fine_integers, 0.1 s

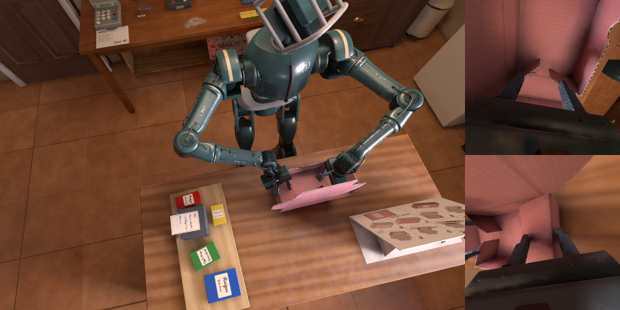R 466 -81 940, 36 29 -88, 13 -96 -26, 53. L 470 121 946, 2 0 -100, -100 6 -2, 69. Base. Camera 699 -326 1984, -39 7 -92, 22 98 -2
46599,-8056,94048,-27952,-1154,-5573,5336,46954,12061,94624,-21522,22764,-221,6897,0,0,0

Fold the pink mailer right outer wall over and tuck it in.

46956,-8245,92086,-30071,-572,-6226,4536,46591,11987,93367,-21561,22968,-53,6787,-6,6,4
